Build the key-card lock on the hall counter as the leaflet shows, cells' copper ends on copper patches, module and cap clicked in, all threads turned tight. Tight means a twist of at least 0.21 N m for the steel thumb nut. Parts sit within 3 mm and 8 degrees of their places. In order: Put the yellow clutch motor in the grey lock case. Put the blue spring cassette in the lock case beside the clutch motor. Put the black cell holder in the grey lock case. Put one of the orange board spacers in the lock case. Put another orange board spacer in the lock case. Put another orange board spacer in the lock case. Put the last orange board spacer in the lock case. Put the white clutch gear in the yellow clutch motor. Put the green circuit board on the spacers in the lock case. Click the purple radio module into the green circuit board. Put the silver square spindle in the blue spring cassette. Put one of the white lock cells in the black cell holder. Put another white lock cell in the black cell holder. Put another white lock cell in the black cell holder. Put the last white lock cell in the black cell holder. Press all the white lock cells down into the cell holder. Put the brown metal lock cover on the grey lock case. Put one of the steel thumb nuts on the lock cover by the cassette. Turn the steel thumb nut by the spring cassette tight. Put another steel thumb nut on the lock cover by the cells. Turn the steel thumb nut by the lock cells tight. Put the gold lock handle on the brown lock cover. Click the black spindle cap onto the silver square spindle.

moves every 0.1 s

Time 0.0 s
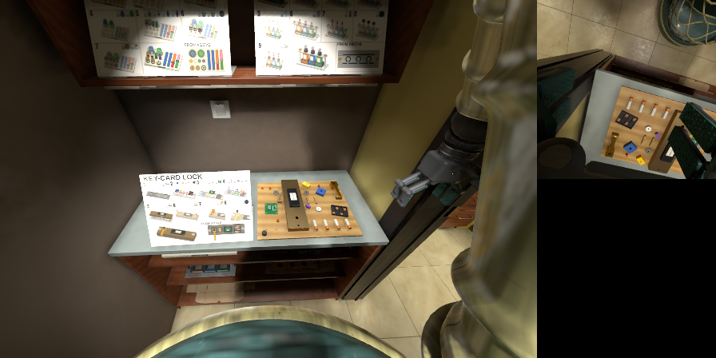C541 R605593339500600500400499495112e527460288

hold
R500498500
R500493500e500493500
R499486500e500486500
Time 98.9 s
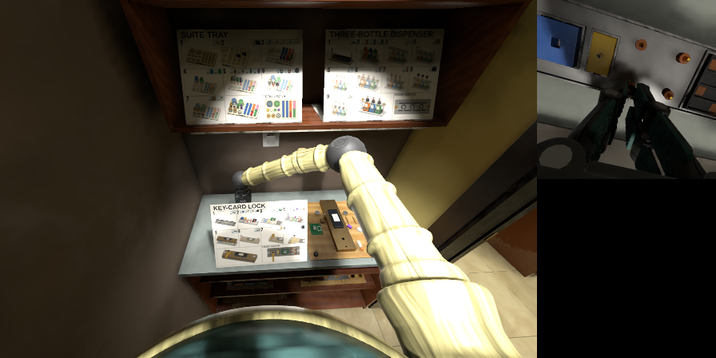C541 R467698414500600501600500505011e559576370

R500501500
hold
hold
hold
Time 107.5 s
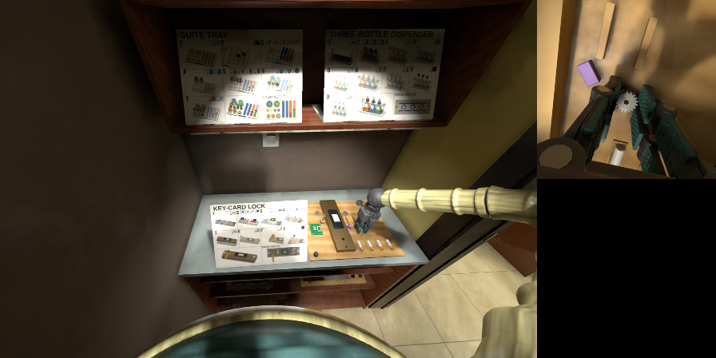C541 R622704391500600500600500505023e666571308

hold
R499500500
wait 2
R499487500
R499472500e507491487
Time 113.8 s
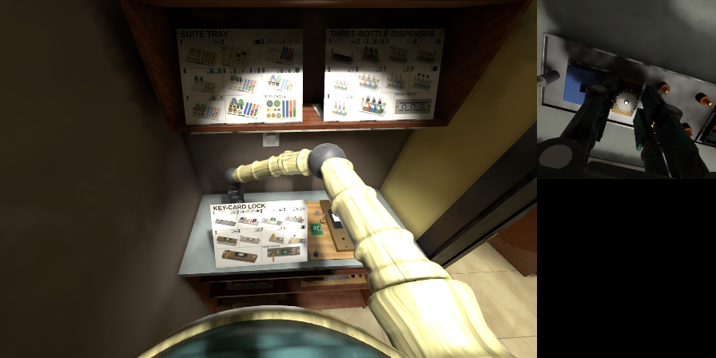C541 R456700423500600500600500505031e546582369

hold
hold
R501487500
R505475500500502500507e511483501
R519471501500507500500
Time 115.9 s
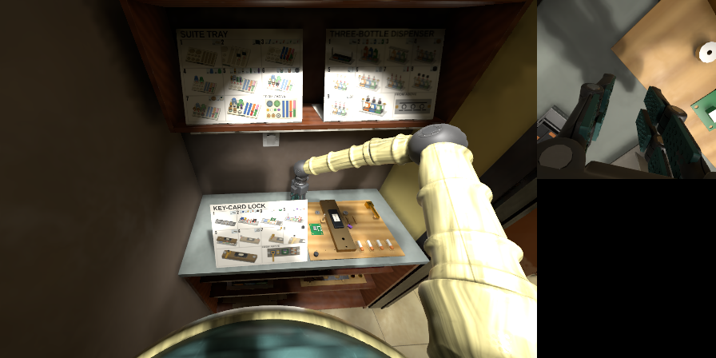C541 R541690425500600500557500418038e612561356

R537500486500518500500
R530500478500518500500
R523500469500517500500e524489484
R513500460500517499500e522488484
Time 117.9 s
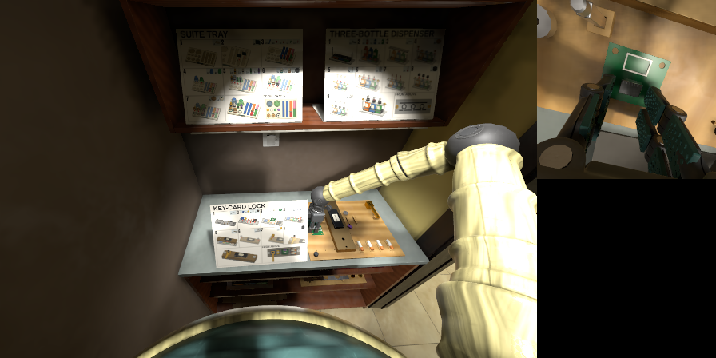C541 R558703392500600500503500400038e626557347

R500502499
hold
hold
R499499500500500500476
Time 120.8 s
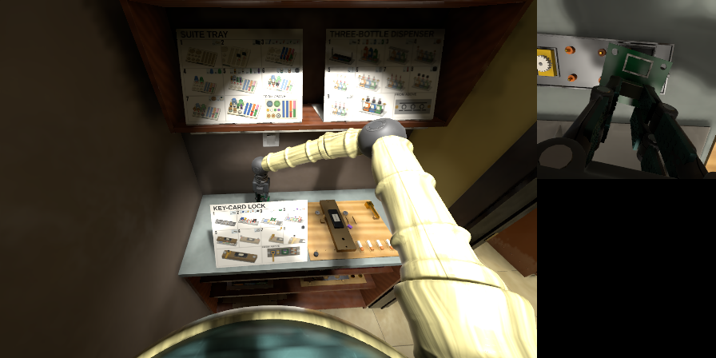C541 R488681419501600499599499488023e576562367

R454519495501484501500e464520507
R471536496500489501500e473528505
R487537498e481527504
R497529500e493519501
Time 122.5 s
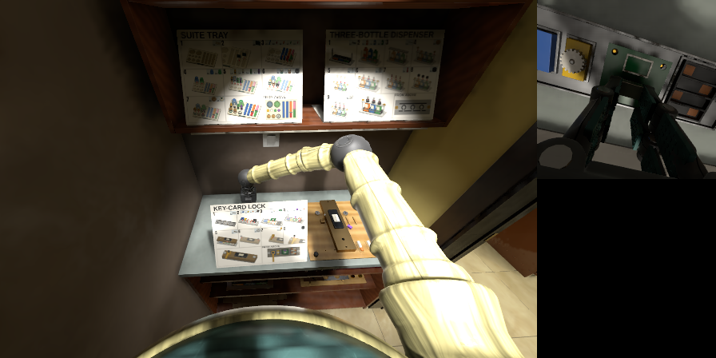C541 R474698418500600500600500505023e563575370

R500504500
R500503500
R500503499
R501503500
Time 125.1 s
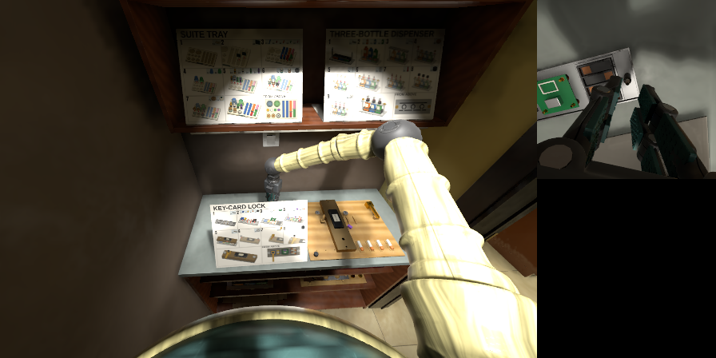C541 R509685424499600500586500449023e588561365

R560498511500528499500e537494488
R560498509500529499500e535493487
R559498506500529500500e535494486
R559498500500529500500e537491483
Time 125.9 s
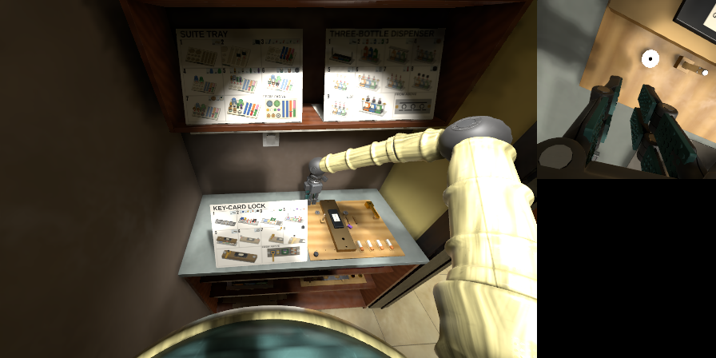C541 R560683420500600500514500401023e622553349

R552498471499528500500e537487472
R552498471500528499500e537489470
R553498471500529499500
R552498471499529500500
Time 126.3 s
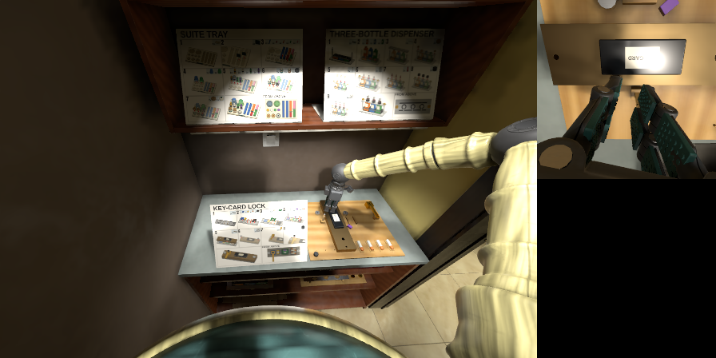C541 R584682407500600501471501404023e638548336

R552497471499528500500e534493465
R552498471499528500500e535497462
R551501472499527499500e533499462
R544513476499523499500e524506473
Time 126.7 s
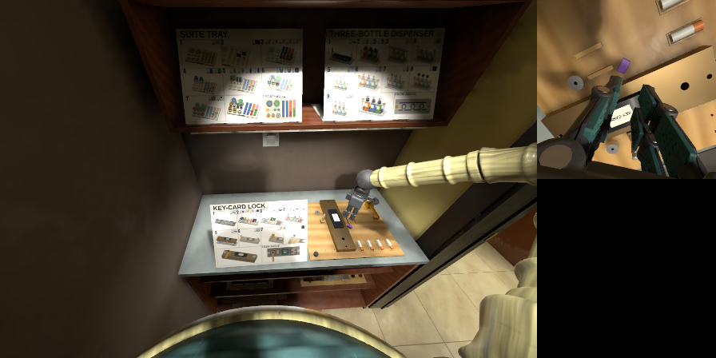C541 R606682395500600500435500424023e654546319

R534526481499519499500e515513486
R519531489500511499500e505512498
R507525497500504500500e498509506
R500514499e497506506
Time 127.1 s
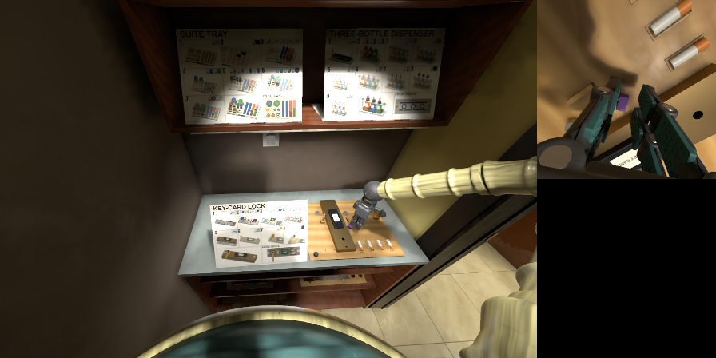C541 R614695391499600500424499435023e657552316

Re498502503
R499499499
hold
hold
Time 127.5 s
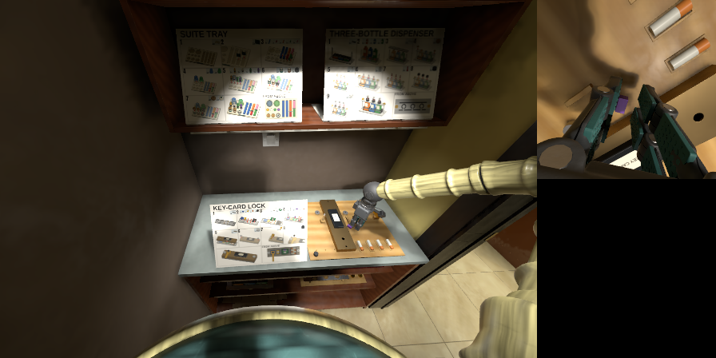C541 R614694391500600500425499434023e657552317

hold
R498499500
R498499500
hold
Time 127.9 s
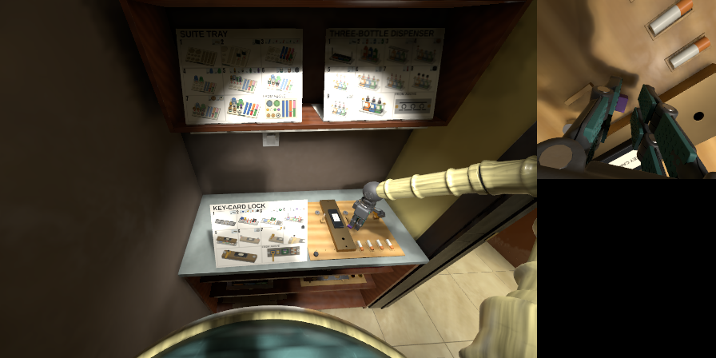C541 R613694391500600500425500434023e657552318

hold
R499508500500499499500
R499517500
R499520500500499500500
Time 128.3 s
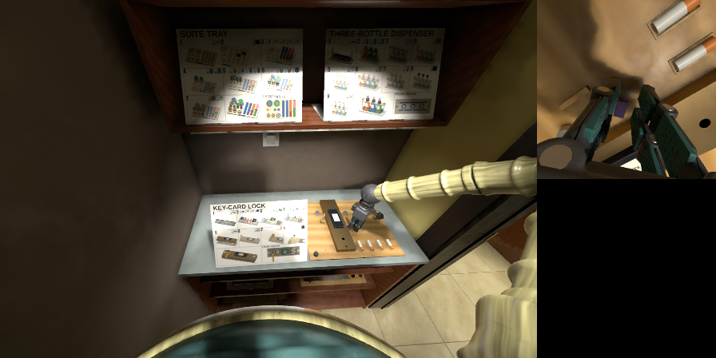C541 R613698391500600500425500434023e655553320

R500516501e499512505
R500509500e500507502
hold
hold
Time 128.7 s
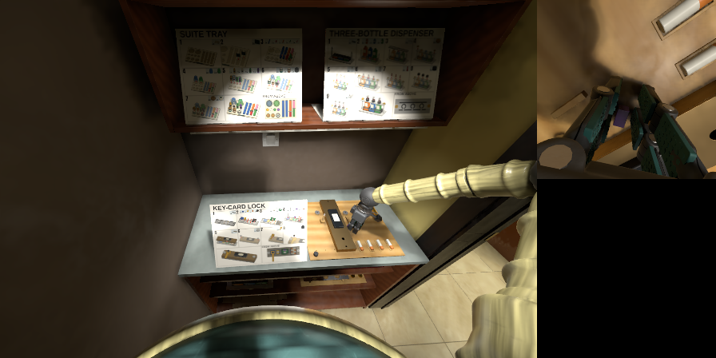C541 R613703391500600500426500433023e654556322

hold
R499500500500500500484
hold
hold
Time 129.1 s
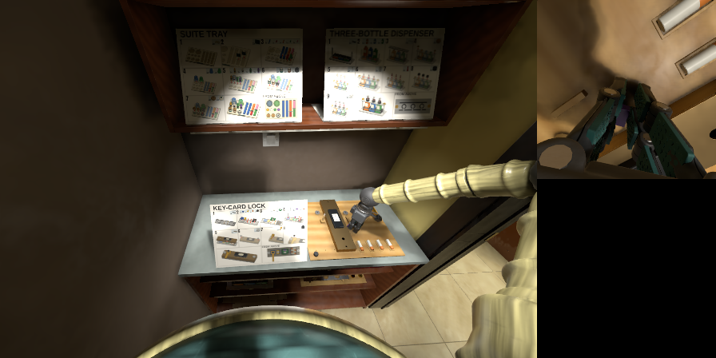C541 R613703391500600500426500433013e654556322

hold
R499499499
hold
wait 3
R506499494
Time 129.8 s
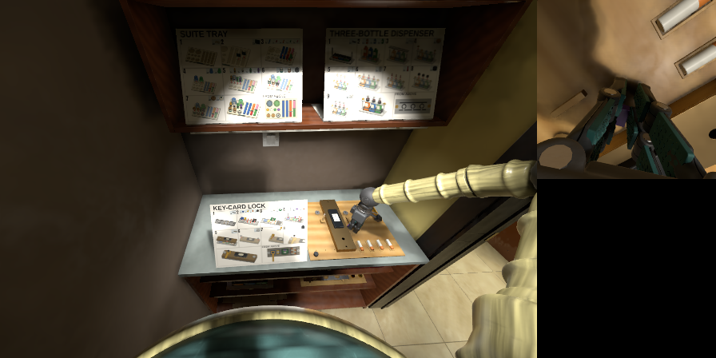C541 R613703391500600500426500433013e654556322

R512499488
R514499486
R513499488
R507500493
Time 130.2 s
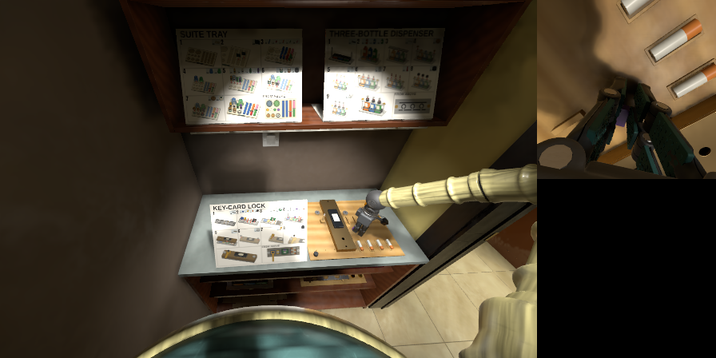C541 R619703386500600500426500433013e658556316

R502500498
hold
hold
hold
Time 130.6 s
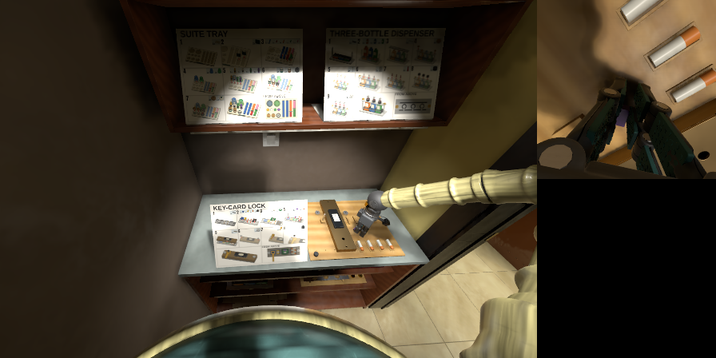C541 R620703386500600500426500433013e659556316

hold
R500499499
hold
hold
hold
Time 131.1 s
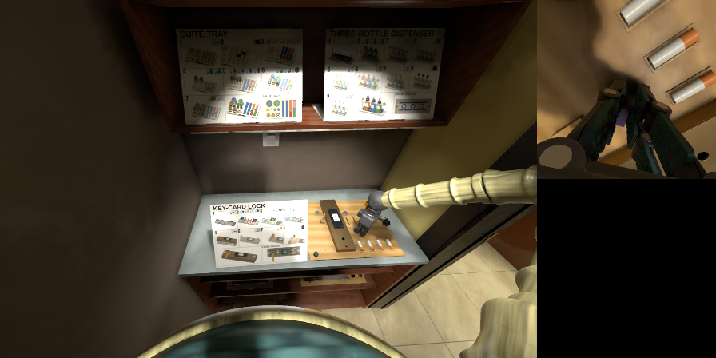C541 R620703386500600500426500433013e659556315

R499500499500500500510
hold
hold
hold
hold
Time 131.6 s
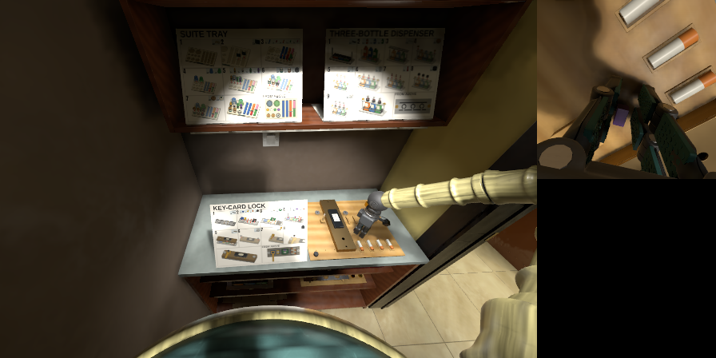C541 R620703385500600500426500433023e659556315

hold
R500486500500501500500e505495492
R499474500500504500515e508490486
R498476502500514500500e504490491
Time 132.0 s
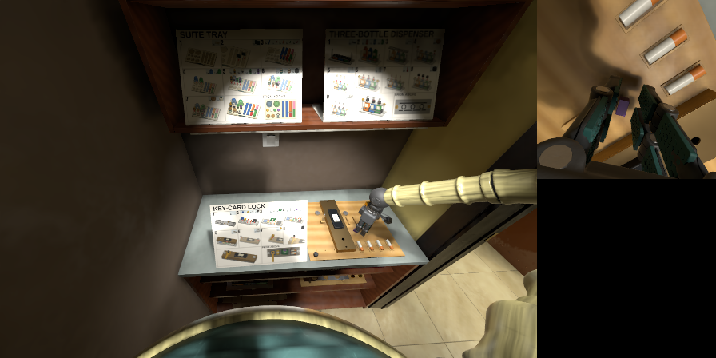C541 R620697386500600500422500437031e661554312

R498486502500525500500e499492498
R498494504500531500500e497494502
R499499504500532500500e495497506
R499501503500532500500e494496507
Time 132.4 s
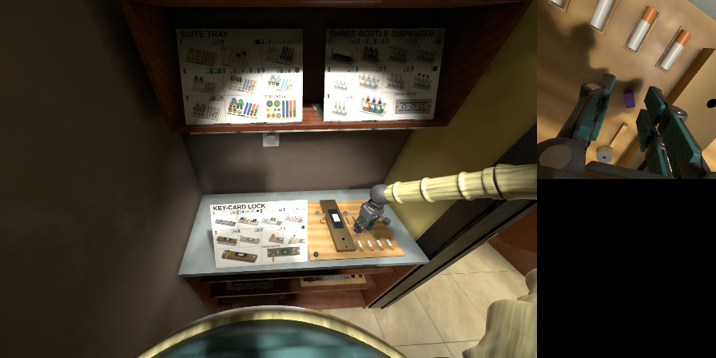C541 R619694387500600500402500478038e660551312

R498501503500533500500e494496507
R497500504500533500500e494496507
R498500504500533499500e494497507
R499501504500533500500e494497507
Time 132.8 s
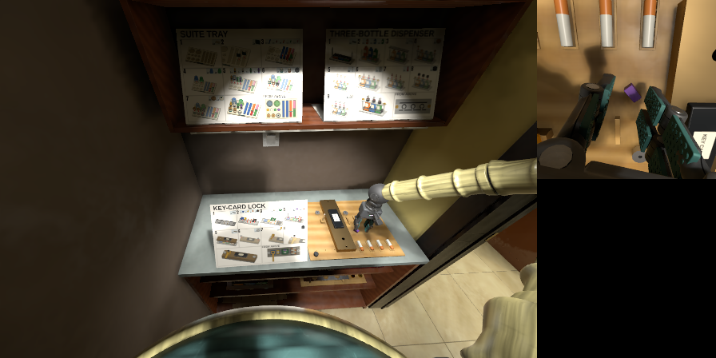C541 R619695388500600500403500522038e658549315

R499501503500533500500e494497507
R498500503500532500500
R497500503500529500500
R498502503500522500500
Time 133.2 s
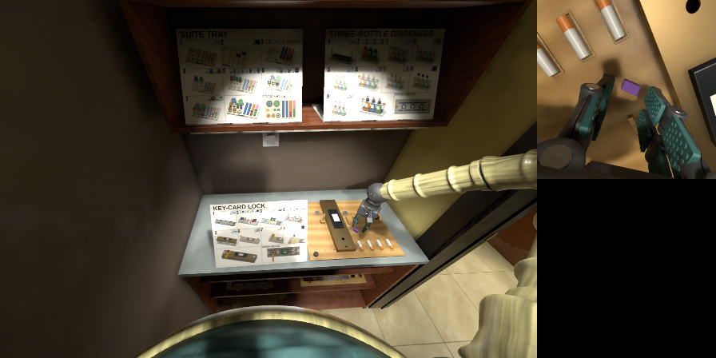C541 R618695390500600500426500568038e654547319

R499504501500514500500e497501504
R500503500500507500500e500503501
R500501500
hold
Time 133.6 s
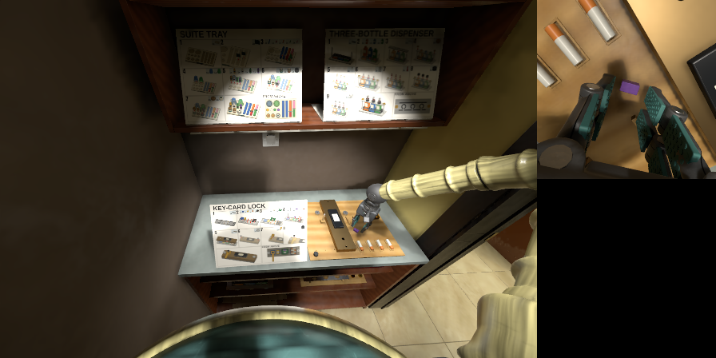C541 R618697390500600500433500574038e653548320

hold
hold
hold
R499507500
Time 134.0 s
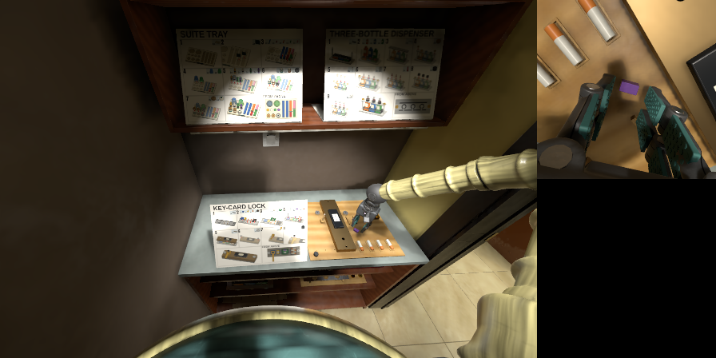C541 R618697391500600500433500574038e653548320

R499514500
R499515500
R499512500
R499507499
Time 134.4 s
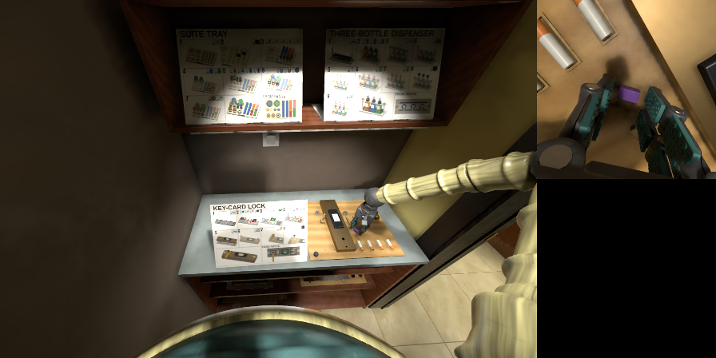C541 R618703390500600500433500574038e651551323

hold
hold
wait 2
R499500500500500500476
hold
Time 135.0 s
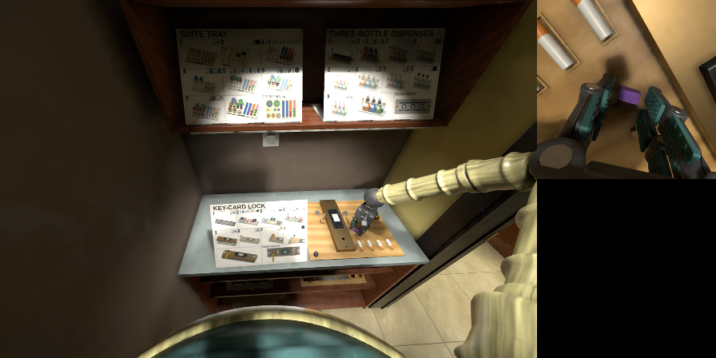C541 R618703390500600500433500574038e651551324

hold
hold
hold
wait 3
R500485500e505493492
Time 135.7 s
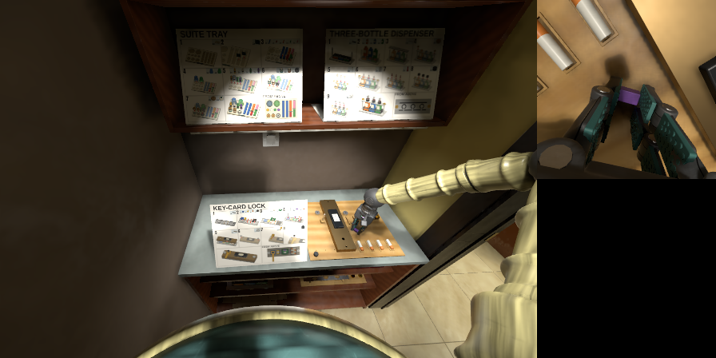C541 R618703390500600500433500574023e651551324

R499470500e508484485
R494458502e507479484
R487455506500498500500e502477488
R474462515499495500500e491481503
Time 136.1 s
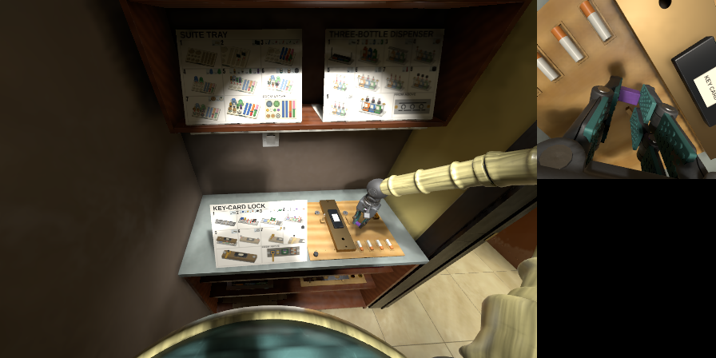C541 R615687392500600501432499573023e654543318

R462476522499493499500e479489520
R455491527499492499500e472496530
R453499528500491500500e469501533
R453502527501491501500e468504533
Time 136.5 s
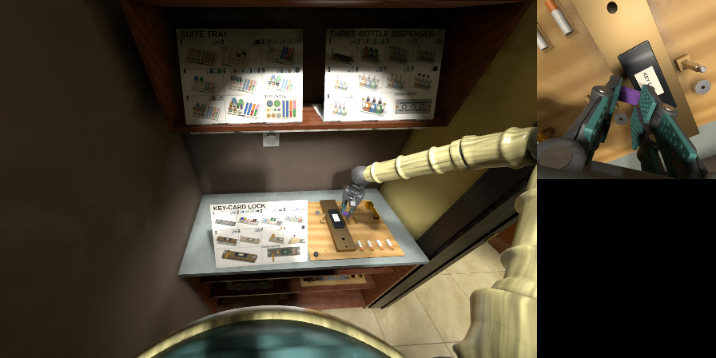C541 R598681402501600499424501565023e643540329

R452502528501491501500e467506532
R452502528500491500500e467508530
R452502528500491500500e466509529
R453502528501492500500e467509526
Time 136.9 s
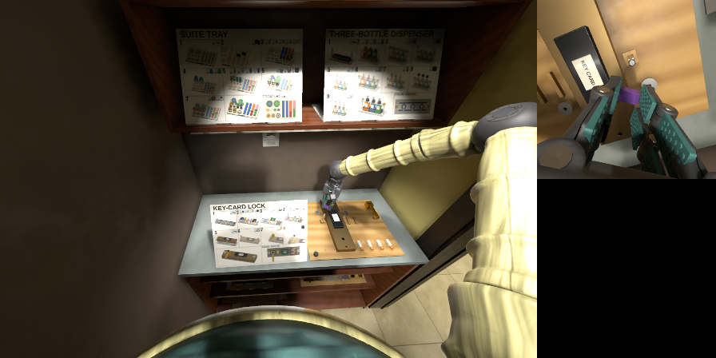C541 R579682413501600499417501555023e627543343

R453502527501492501500e466511525
R452502527501491501500e465512524
R452502527501491500500e464513523
R451502525500491500500e464513521
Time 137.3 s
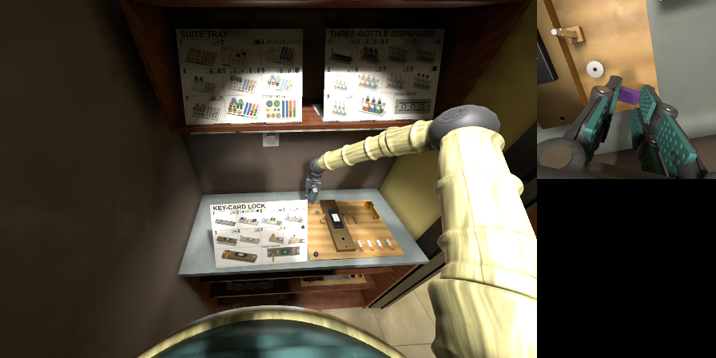C541 R556684427500600499409501542023e612549354

R450502522501491500500e462512520
R449502518501491500500e463511517
R448502512501491500500e464513516
R447501507501491500500
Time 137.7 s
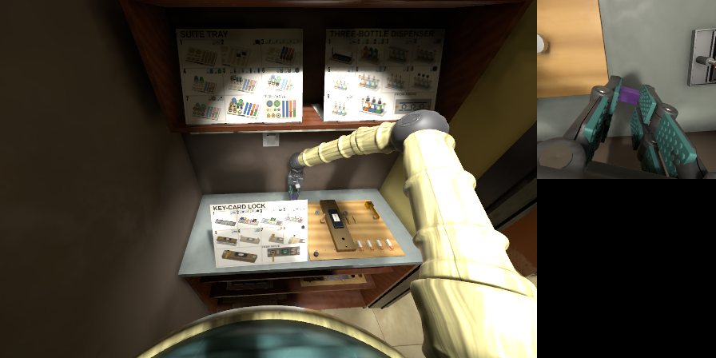C541 R534685435500600499404501529023e595554361

R446502503500491500500
R445502499500491500500e465508510
R446502495500491500500
R446503493501491501500
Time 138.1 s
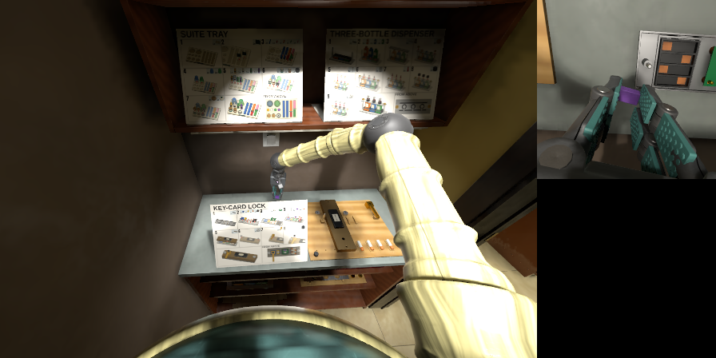C541 R510686434501600499401501516023e579558366

R446502493501491501500e466506506
R446502493500491500500e465509505
R446503493500491500500e463509504
R450509493500492500500e463514504
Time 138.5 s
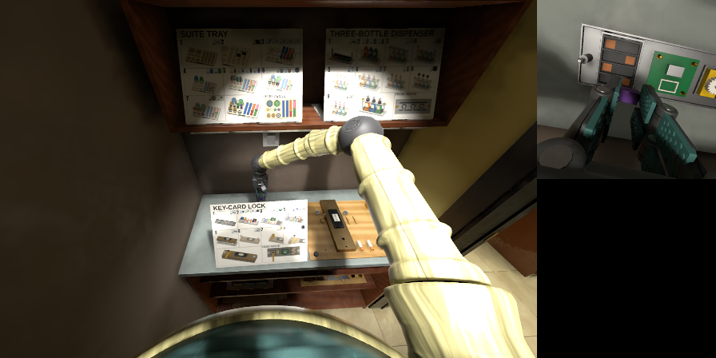C541 R486687431501600499400501502023e563561369

R455515494500493500500e466517502
R471521496501495501500e477519502
R487522498e487518502
R498514500
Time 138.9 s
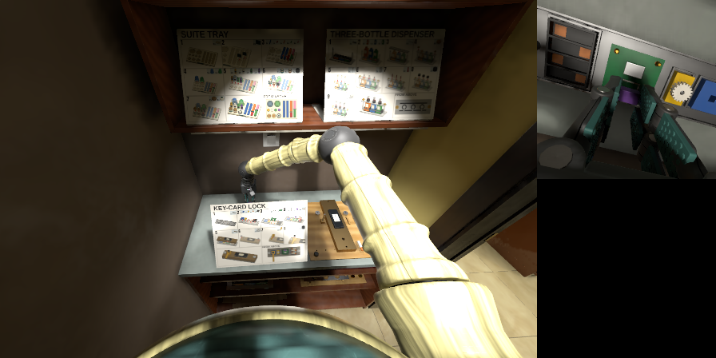C541 R473695430500600500400500495023e552569370

R501505500500500500500
R500499500
R499499499
hold
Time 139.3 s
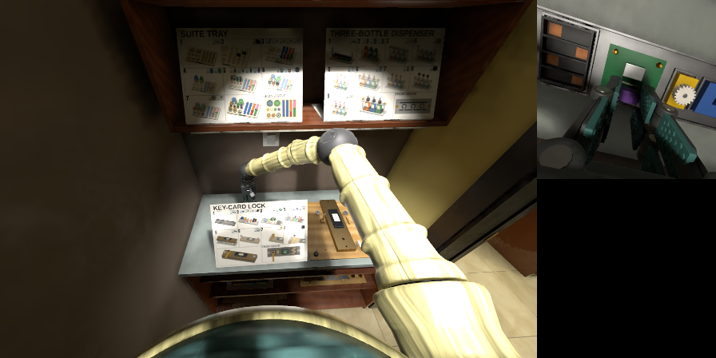C541 R473696430500600500400500494023e551570370

R501501500
R501503500
R500504500
R499504500
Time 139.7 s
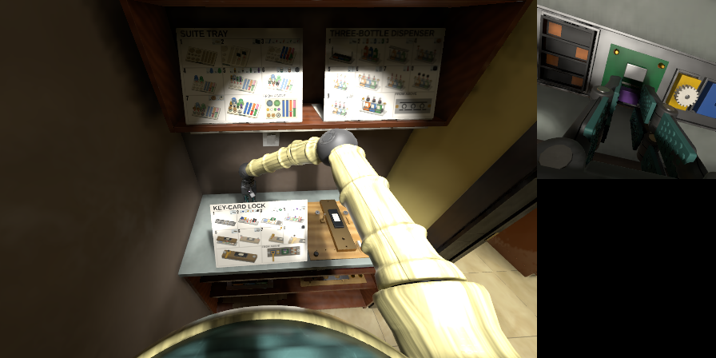C541 R473697430500600500400500495023e551570370

R500504499
R500504499
R500504500
R500505500
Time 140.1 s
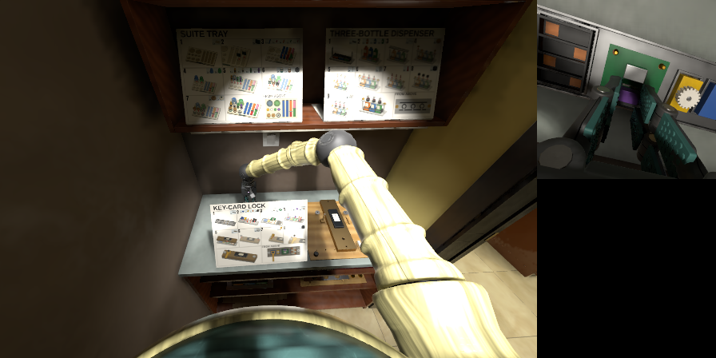C541 R473698430500600499400500494023e551571370

hold
hold
hold
hold
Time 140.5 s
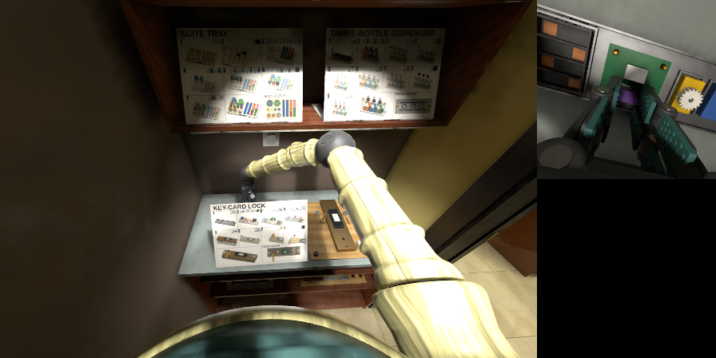C541 R473699430500600500400500495023e550572370

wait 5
R500503499
R500505499
R500506499
R500508499
R500510499
